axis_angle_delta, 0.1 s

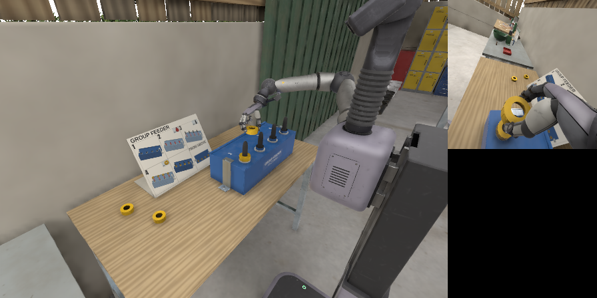R 447 -109 314, -29 22 -93, 58 81 1, 46, tips 13 8 105, 19 67 105, 5 67 105, -8 36 46. Base. Camera -24 619 713, 57 -65 -50, -76 -65 0

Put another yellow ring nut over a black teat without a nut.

position: 1.3 -6.7 -0.4; rotation: -0.09 0.08 -0.99 4.5; gripper: 3.1; thumb: 0.1 1.8 -0.2; index: 0.0 -0.9 -0.1; middle: 0.0 -1.0 -0.2; ring: 0.0 0.0 0.0
base: 0.0 0.0 0.0
